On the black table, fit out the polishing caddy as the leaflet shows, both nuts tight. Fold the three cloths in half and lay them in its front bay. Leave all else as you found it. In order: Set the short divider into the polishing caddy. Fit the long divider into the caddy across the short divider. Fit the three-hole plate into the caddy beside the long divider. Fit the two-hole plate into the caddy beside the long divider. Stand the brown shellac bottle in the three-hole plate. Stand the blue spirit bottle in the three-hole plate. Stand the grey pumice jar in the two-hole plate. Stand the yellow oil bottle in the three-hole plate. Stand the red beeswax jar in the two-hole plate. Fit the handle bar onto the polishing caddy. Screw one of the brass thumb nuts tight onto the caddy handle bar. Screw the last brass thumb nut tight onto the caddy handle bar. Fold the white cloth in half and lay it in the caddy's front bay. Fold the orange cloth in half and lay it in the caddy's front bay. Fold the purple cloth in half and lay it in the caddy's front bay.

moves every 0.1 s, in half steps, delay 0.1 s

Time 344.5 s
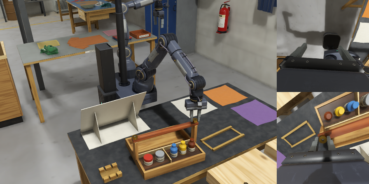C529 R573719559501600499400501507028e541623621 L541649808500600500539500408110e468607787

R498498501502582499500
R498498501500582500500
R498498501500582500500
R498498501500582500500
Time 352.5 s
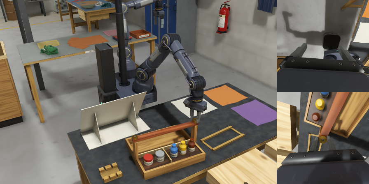C529 R573719559500600499437501578028e546623623 L542649808500600500539500408110e468607787

R498498501500584500500
R498498501500582500500
R498498501500582500500
R497498502500582500500
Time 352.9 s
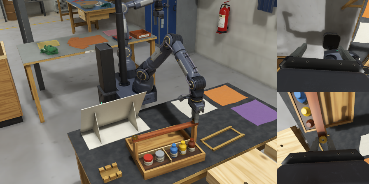C529 R573719559500600500493500600028e549625625 L541649808500600500539500408110e468607787

R497498502500582500500
R497498502500582500500
R497498502500582500500
R497498502500570500500
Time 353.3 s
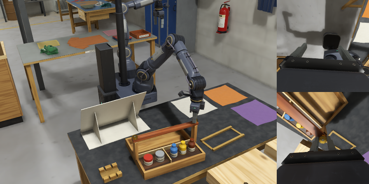C529 R573719559499600500550500587028e552626627 L542649808500600500539500408110e468607787

R497498502500538500500
hold
R497498502500502500500
hold
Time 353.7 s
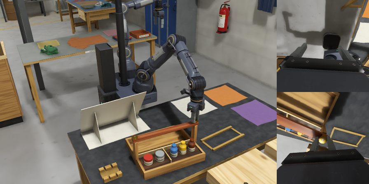C529 R573719559499600500564500577028e553626627 L542649808500600500539500408110e468607787

hold
R497498502500500500515
hold
hold
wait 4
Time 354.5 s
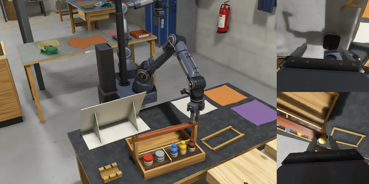C529 R572719560499600500564501577043e553626627 L542649808500600500539500408110e468607787

hold
R497498499500482500500
R499498498500436500500
R497498499500396500500
R498498501499380498500
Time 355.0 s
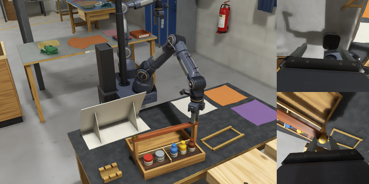C529 R573719559499600500548501588043e552626626 L542649808500600500539500408110e468607787

R497498499499376498500
R497498499500374500500
R498496501500374500500
R498498501500376500500
